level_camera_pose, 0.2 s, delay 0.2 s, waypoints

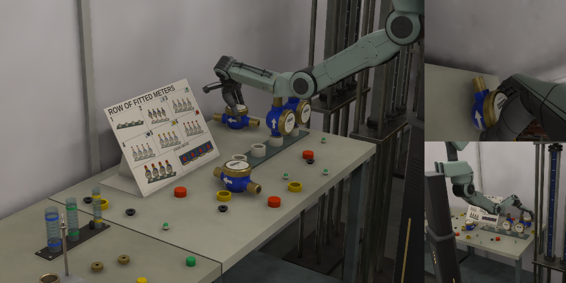R 99 882 2549, 34 94 3, -10 0 100, 88, tips 20 3 149, 27 110 150, 6 110 149, -16 111 146. Base. Camera 941, 0 37 93, 100 0 0
R525721887534594503490500600088t500500500i500500500m500500500r500500500 B500500500

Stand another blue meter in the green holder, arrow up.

R525723887534594503490500599083t500503500i500496500m499496500r500499500
